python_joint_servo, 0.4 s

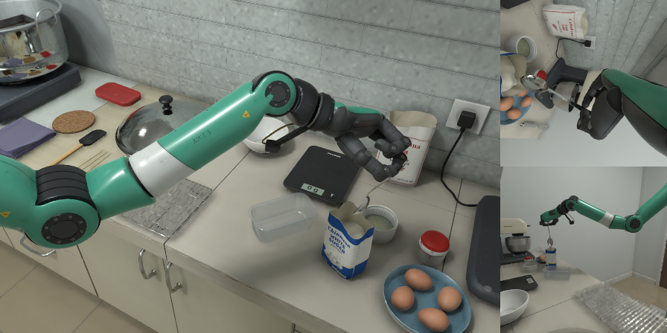R joints 36 41 73 -31 -53 -43, 682 -606 307, -20 -86 -46, 98 -22 -2, 0, tips 24 43 133, 28 67 135, 9 55 88. Camera 79 -635 754, 68 37 -63, 48 -88 1
arm.servo_j([0.634, 0.708, 1.276, -0.544, -0.919, -0.747])
arm.gripper.move(0.000)
arm.move_thumb(0.024, 0.043, 0.133)
arm.move_index(0.028, 0.067, 0.135)
arm.move_middle(0.009, 0.055, 0.088)

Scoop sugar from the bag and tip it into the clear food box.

arm.servo_j([0.632, 0.685, 1.257, -0.564, -0.873, -0.727])
arm.move_thumb(0.026, 0.047, 0.132)
arm.move_index(0.028, 0.065, 0.135)
arm.move_middle(0.008, 0.055, 0.088)
